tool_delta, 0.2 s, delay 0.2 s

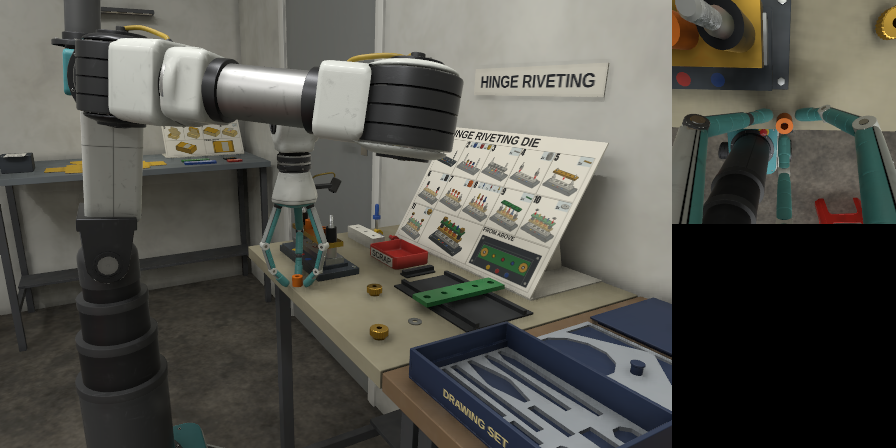R -73 342 852, 0 100 0, -4 0 -100, 30, tips 0 -22 199, 19 11 199, -19 11 200. Base. Camera 356, 0 27 96, 100 0 0

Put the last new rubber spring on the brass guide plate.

R500500500500500500483t500507500i492495499m508495499 B500500500
